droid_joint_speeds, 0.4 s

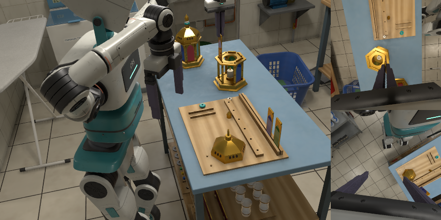R joints 155 48 -116 111 -43 100 -104, 320 -220 402, 0 0 -100, 32 95 0, 128. L joints 128 73 -110 82 -82 108 -58, 424 510 292, 0 0 -100, -92 -40 0, 6. Torso joints 390. Base. Camera 534 -1049 982, -21 79 -58, 98 19 -10

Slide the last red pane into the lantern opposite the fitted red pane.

[0.00, 0.00, 0.00, 0.00, 0.00, 0.00, 0.00, 0.00, -0.06, 0.04, -0.01, 0.05, -0.02, -0.07, 0.01, 1.00, 0.000, 0.000, 0.000, 0.000]
